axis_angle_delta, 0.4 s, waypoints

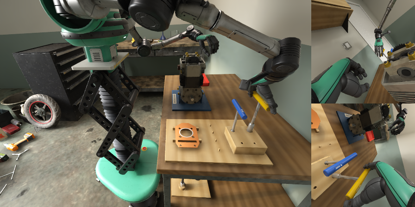R 645 -245 960, 50 5 -86, -21 97 -7, 96, tips 35 -11 121, 24 110 123, 2 115 126, -15 130 111, -33 115 94. L 534 166 1041, 32 -49 -81, -42 69 -59, 16, tips 15 -31 124, 21 -62 125, 4 -62 125, -12 -63 122, -28 -65 109. Base. Camera 313 -736 1242, -11 85 -51, 99 9 -6

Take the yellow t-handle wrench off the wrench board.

right position: 0.0 0.0 -2.0; gripper: 9.4; thumb: -0.2 0.9 0.2; index: -0.2 -0.3 0.1; middle: 0.3 -0.9 0.2; ring: 0.0 0.0 0.1; little: -0.1 0.0 0.0
left position: 0.0 0.0 0.0; gripper: 1.6; thumb: 0.0 0.0 0.0; index: 0.0 0.0 0.0; middle: 0.0 0.0 0.0; ring: 0.0 0.0 0.0; little: 0.0 0.0 0.0
base: 0.0 0.0 0.0
